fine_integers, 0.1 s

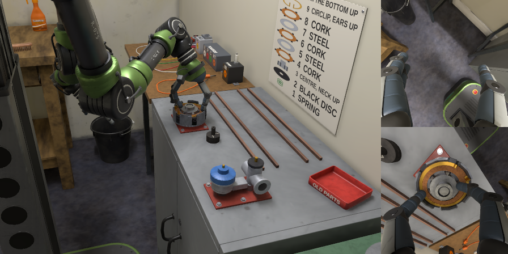R 422 79 965, -2 1 -100, -79 61 2, 75, tips 0 -45 146, 12 29 145, -12 66 146. L 145 509 738, 33 33 -88, 63 -77 -5, 126, tips 0 75 145, 12 -74 147, -12 -74 147. Base. Camera 100 -938 1500, 26 82 -50, 96 -29 2
42203,7948,96543,13756,-28119,-256,7531,0,-4477,14649,1151,2934,14532,-1152,6593,14646,14481,50943,73794,-27005,-9390,-6446,12610,0,7518,14543,1151,-7409,14653,-1151,-7409,14653,0,0,0

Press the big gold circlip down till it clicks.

42275,7864,96459,13764,-28130,-217,7679,0,-4877,14549,1152,2478,14554,-1152,6634,14682,14508,50939,73792,-27006,-9389,-6442,12610,0,7519,14542,1152,-7410,14652,-1152,-7410,14652,9,-2,-2
